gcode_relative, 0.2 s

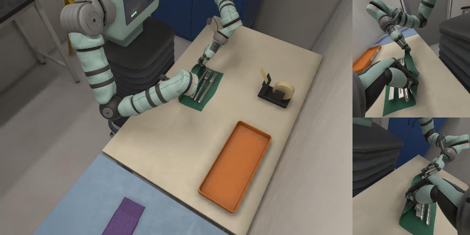R 322 -89 64, -33 -1 -95, -4 100 0, 0, tips 13 46 102, 18 49 106, 4 27 98. L 323 77 59, -45 -11 -89, -24 97 0, 0, tips 10 -44 101, 17 -31 101, 2 -45 109. Base. Camera 659 -655 883, -28 44 -85, 85 53 -1

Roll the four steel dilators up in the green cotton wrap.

T1 G91 G1 X-11.0 Y-0.4 Z-4.7 A0.3 B-4.4 C0.1 S0.0
T2 G91 G1 X-10.6 Y0.3 Z-3.1 A1.2 B-6.2 C-0.5 S0.0
T2 M100 (thumb) 1.6 -6.4 -6.6
T2 M100 (index) -0.9 4.6 -4.6
T2 M100 (middle) 0.4 3.2 -2.4
